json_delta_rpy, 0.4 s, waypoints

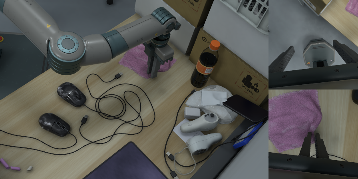R 681 -372 17, 3 -5 -100, 53 -84 6, 13. L 521 28 267, 0 0 -100, 0 -100 0, 128. Camera 459 -1186 1055, 12 57 -81, 99 -3 13

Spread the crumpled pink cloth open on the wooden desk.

{"right": {"position": {"x": 7.3, "y": -12.1, "z": -3.3}, "rotation": {"roll": 1.7, "pitch": 1.1, "yaw": 0.0}, "grip": 0.29}, "left": {"position": {"x": 0.3, "y": -0.2, "z": -0.1}, "rotation": {"roll": -0.1, "pitch": -0.1, "yaw": 0.0}}}
